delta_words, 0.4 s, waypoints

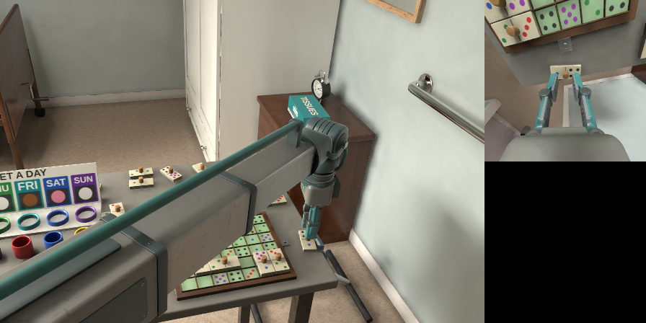R 178 636 731, 0 100 -1, -7 1 100, 26. Base. Camera 1485, 2 54 84, 100 -4 0

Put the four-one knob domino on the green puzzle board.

R right 1 down 19 away 1 tipaway 0 B500500500
